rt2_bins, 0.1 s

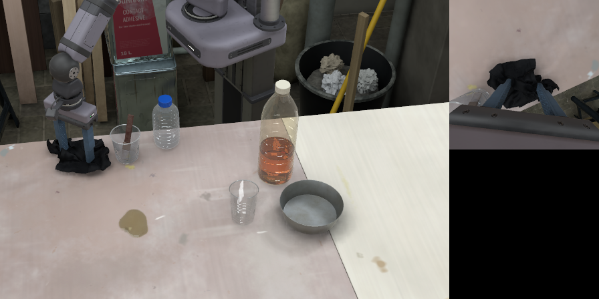R 549 149 872, 1 0 -100, 50 -87 0, 71. Camera 1038 1544 2216, -42 -60 -68, -83 55 2

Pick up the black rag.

0 128 128 126 127 127 128 133
